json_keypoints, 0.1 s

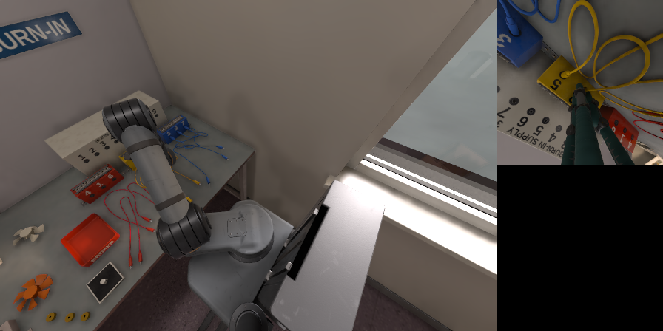R 699 -31 47, 81 -3 -59, -59 2 -81, 14. Base. Camera -18 110 725, 33 -47 -82, -82 -58 0
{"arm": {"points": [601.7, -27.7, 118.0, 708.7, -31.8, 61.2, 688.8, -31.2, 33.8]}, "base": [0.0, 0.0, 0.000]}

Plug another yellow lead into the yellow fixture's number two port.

{"arm": {"points": [601.7, -27.6, 118.0, 711.7, -31.9, 65.3, 685.9, -31.0, 29.7]}}
